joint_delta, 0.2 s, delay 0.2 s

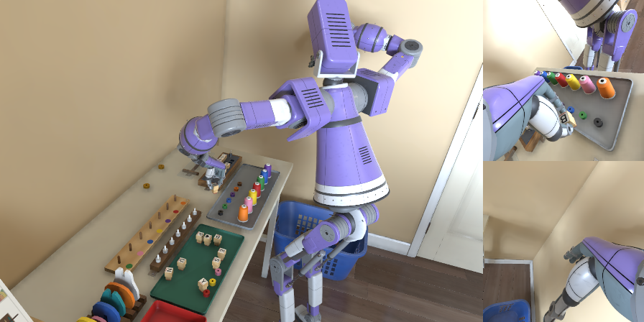R joints 23 115 17 111 102 -64 29, 452 -355 441, 0 0 -100, 100 0 0, 96, tips 15 -12 123, 21 106 124, 4 106 125, -13 107 122. L joints 65 106 -82 113 -47 55 70, 225 386 116, 0 0 -100, 2 100 0, 9, tips 15 -29 124, 16 -61 126, 6 -45 62, -10 -43 55. Torso joints 462. Base. Camera -760 1061 893, 68 -55 -48, -59 -80 8

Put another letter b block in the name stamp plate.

R500500500499500500499500 L543230649426316749571491t502483495i502517494m500500500r500500500 B500500500
